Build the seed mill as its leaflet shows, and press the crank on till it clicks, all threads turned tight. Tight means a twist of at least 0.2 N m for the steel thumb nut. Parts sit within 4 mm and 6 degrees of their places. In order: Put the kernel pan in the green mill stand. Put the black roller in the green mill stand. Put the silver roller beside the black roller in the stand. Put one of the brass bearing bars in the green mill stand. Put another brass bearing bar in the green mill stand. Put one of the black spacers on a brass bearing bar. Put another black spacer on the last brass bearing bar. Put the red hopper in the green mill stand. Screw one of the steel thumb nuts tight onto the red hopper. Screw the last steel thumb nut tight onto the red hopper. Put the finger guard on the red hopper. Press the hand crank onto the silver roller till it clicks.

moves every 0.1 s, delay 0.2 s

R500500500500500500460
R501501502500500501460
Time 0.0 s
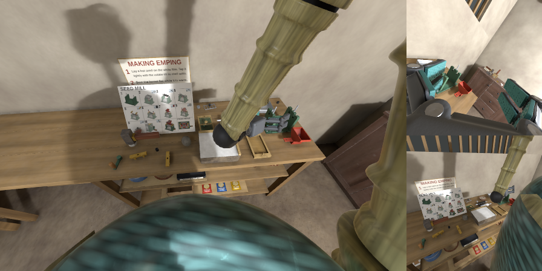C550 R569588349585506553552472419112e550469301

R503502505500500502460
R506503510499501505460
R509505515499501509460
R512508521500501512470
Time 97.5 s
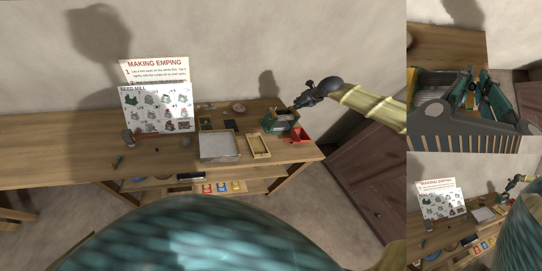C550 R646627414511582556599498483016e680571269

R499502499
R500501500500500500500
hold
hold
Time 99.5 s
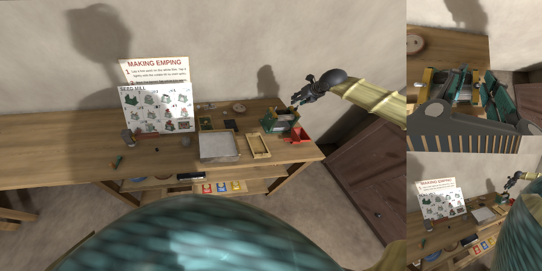C550 R639618412509582556599498487038e680569269

R445500486497488498500e496499511
R444502486497488498500e494500515
R444503486498489499500e493498516
R443504486499488499500e493499516
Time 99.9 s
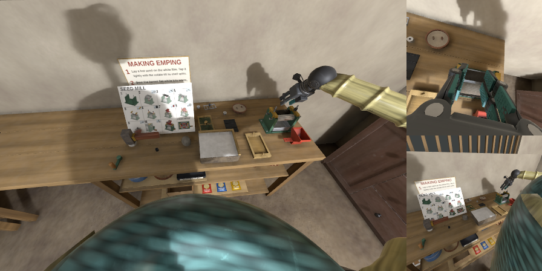C550 R618615407503584554600495503038e678567273

R443504485500488499500e493500516
R443506485501488499500e490500520
R443507486501488499500e490502521
R443508486500488500500
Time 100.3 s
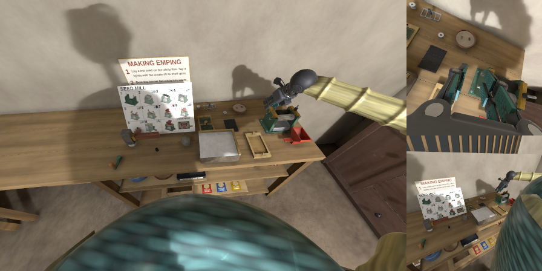C550 R593617400495585553598492521038e675566280

R444509485500488500500
R444508485500487500500
R444507486500487501500e485503525
R443508486499488501500e482504528
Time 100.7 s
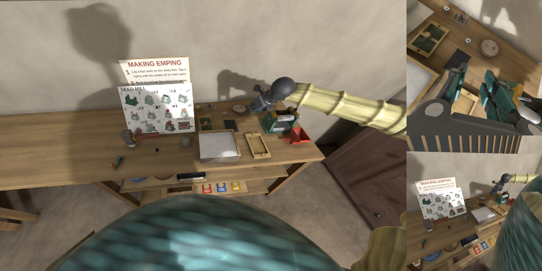C550 R568621394487585552592491538038e670567290

R444508485499488501500e480504529
R444507485499487501500e477504530
R444508485499487501500e476503530
R444509485499487502500e474506530
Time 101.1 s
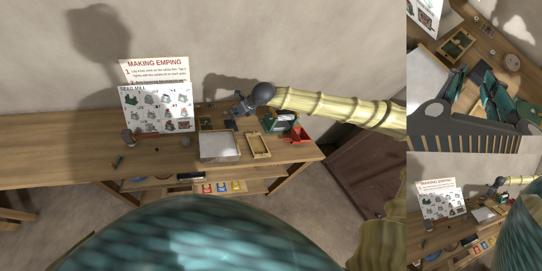C550 R544624388477585548584492554038e662568303

R444508486499487502500e473507530
R444508486499487502500e471505530
R444508485498487501500e467505531
R444507485498487501500e466505530
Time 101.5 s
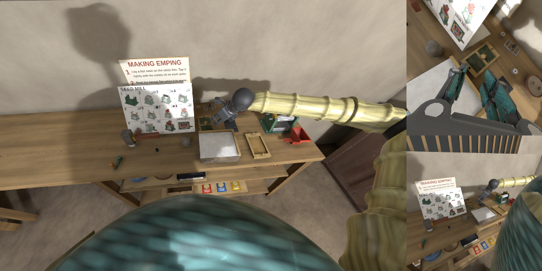C550 R519628381467585541572494570038e650571316

R444508485498487502500e463505529
R444508485498487502500e461506528
R444507486498488501500e459509528
R444508485498488501500e458509526
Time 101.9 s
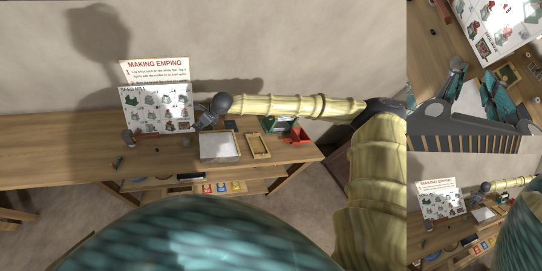C550 R495632375459586531557497582038e634573329

R444507485499487502500e457508524
R444507485499487502500e457510521
R445508485500488502500e456513520
R446509486501488503500
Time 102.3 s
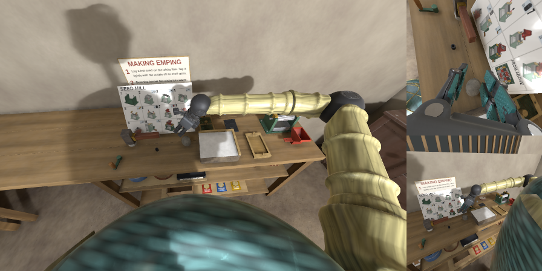C550 R470634368452586520540500592038e616574341

R449514486501489503500
R456513490502491504500
R464519491502492503500
R474521493501494502500e477519504
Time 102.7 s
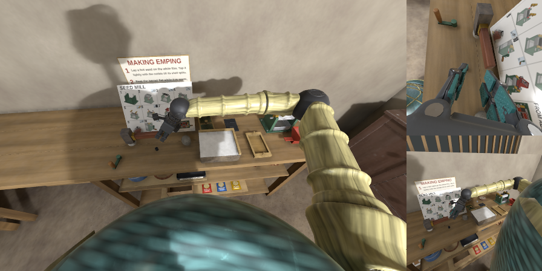C550 R446638362447584511523501597038e596578349

R483519496501497502500e486520501
R490516498501498502500e492514500
R496513499e496508500
R499508499e498504500
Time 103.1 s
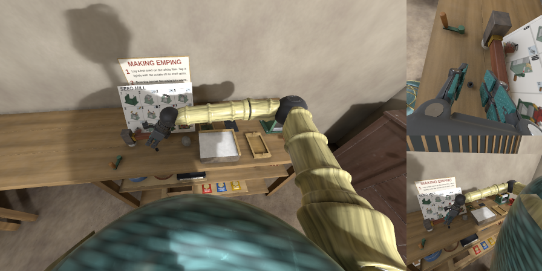C550 R434648359444582508514500599038e585587351

R500504499e501505499
R500501500e501503499
hold
hold
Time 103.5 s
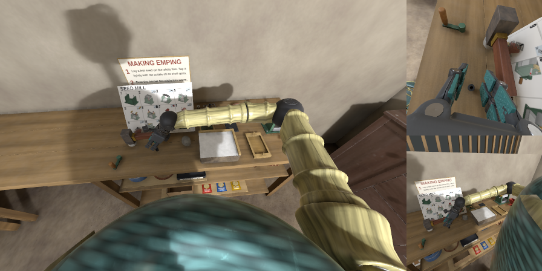C550 R432652359443582508513500599038e584590351

hold
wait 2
R501500500
hold
hold
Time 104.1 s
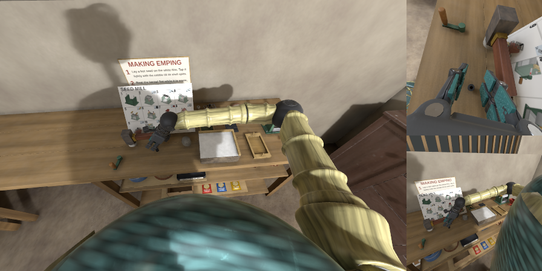C550 R433652359443582508513500599038e584591351

hold
R500503500
R500505501
R500509502
R500511502
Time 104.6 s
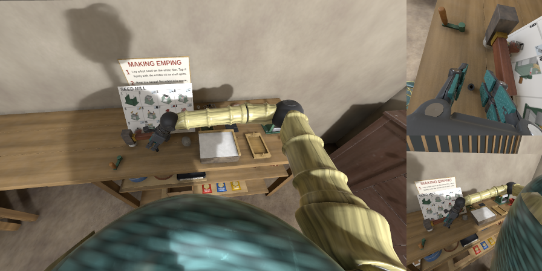C550 R433653359443582508513500599038e585591350

R500513502
R500514502
R500512501
R499509500
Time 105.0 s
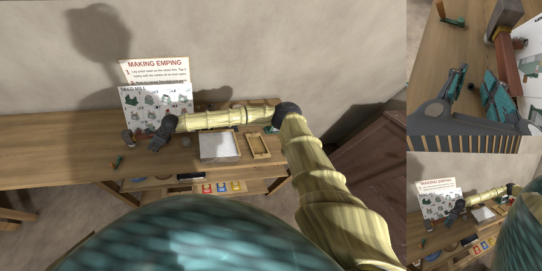C550 R433658360443582508513500599038e584594350

R499507499
R500504499
hold
R500500500
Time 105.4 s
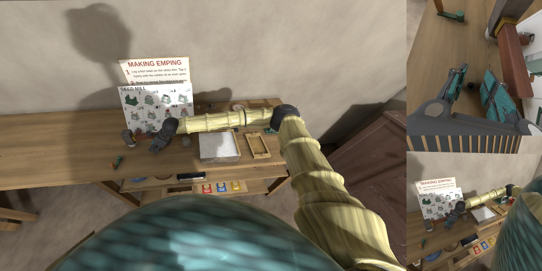C550 R433662360443582508513500599038e584596350

hold
hold
R500500500500500500462
hold
hold
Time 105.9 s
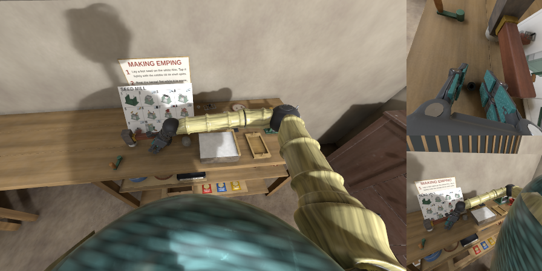C550 R433662360443582508513500599038e584596350

hold
hold
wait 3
R500496500
R500492500
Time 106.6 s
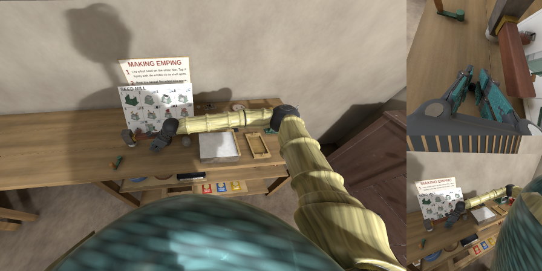C550 R433662360443582508513500599016e584596350

R500485500
R500479499e500489502
R501471500e502484502
R504466501e505482501
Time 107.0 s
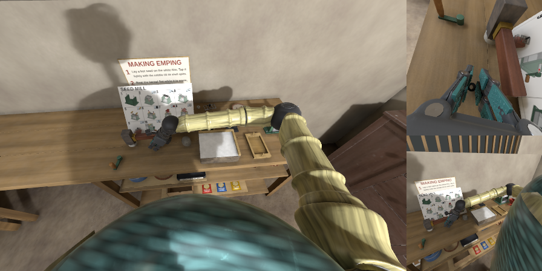C550 R433658360443582508513500599016e584594350

R511467503499502499500e509479500
R518471505499504499500e515480498
R527476507499506498500e524483495
R534481510499508498500
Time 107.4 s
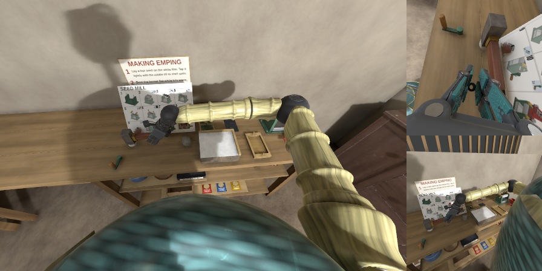C550 R436643361444582509515500599016e587585351

R541487512499510497500
R547491514499511497500
R550492514499512498500e540489485
R551493514500512498500e540492483
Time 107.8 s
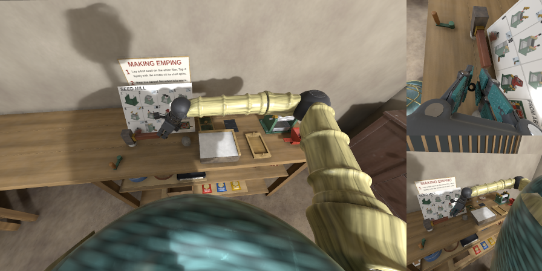C550 R452636365448584515528500596016e599578348

R551493515500512498500e540493481
R551493516501513498500e539493480
R550494515501513498500
R550494515502513499500
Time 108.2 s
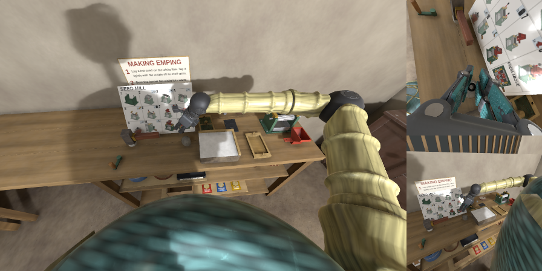C550 R475632372453585524545500589016e617574340

R551493515502512499500
R551492515501512499500e533495475
R551492515501513499500e532496474
R551494515501513499500e530498474
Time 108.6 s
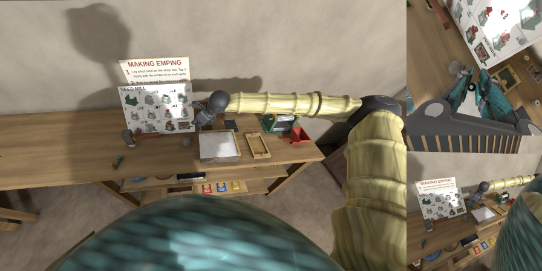C550 R497630379460585535561497579016e634572330

R551493515501513498500
R550493515501512498500
R550495514501512499500
R551492515501513499500e523498474
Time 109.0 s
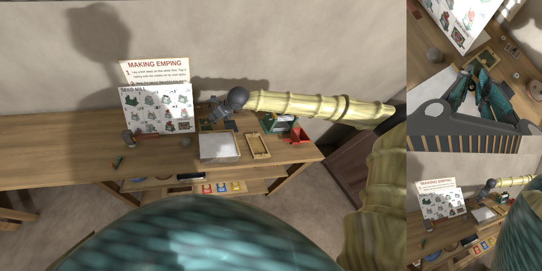C550 R520627385469585543575495565016e648570318

R552492515500513499500e522500474
R551493515500512500500
R551493515500512500500
R550493514500512499500
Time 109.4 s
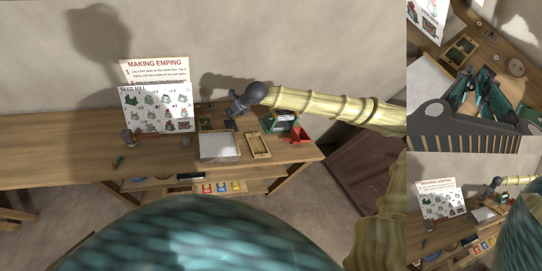C550 R543623392478584549586494550016e659568307

R550492515499512500500e516498477
R551492515499512500500e513499479
R551493514499512500500e512499480
R551493514499512501500e511500481
